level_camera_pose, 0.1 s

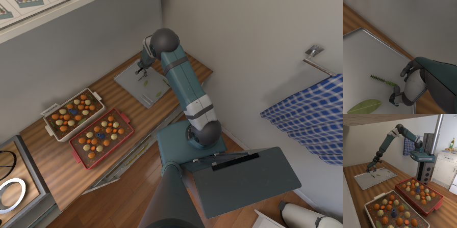R -225 745 648, 0 100 -1, -53 0 85, 19, tips 17 23 107, 17 71 107, 6 44 75. Base. Camera 790, 0 93 36, 100 0 0
R444686412500600499447500585019t500500500i500500500m500500500 B500500500

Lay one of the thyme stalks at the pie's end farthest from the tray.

R444689412i500499500m500500499
